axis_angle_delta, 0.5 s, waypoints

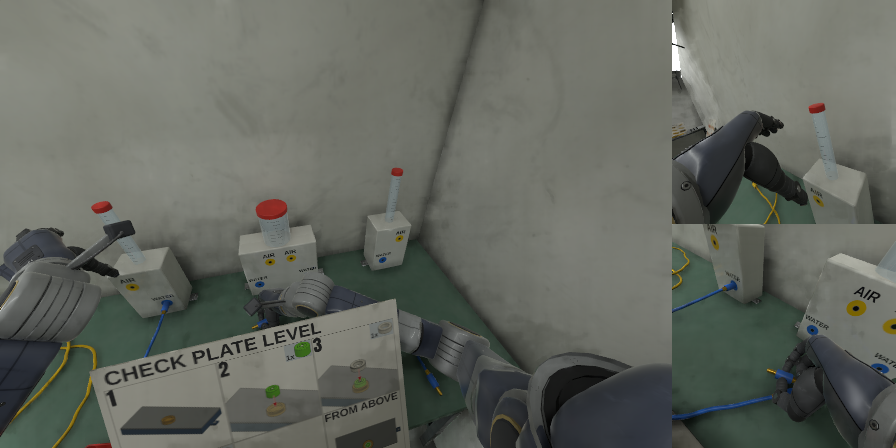R 480 53 28, -11 40 -91, 97 23 -2, 2, tips 19 34 107, 18 57 109, 7 45 62, -10 43 56, -22 42 51. L 562 330 279, 67 14 -73, -47 -67 -57, 96, tips 15 12 123, 21 -106 124, 4 -106 125, -13 -107 122, -28 -104 102. Base. Camera 116 -24 595, 76 -24 -61, -30 -95 0

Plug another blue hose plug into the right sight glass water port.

right position: 1.5 -11.4 2.4; rotation: -0.79 0.42 -0.45 10.2; gripper: 0.0; thumb: 0.1 2.1 -1.3; index: 0.5 -2.0 -1.4; middle: 0.0 0.0 0.0; ring: 0.0 0.0 0.0; little: 0.0 0.0 0.0
left position: 0.0 0.0 0.0; rotation: 0.96 0.07 0.25 0.1; middle: 0.0 0.0 0.0
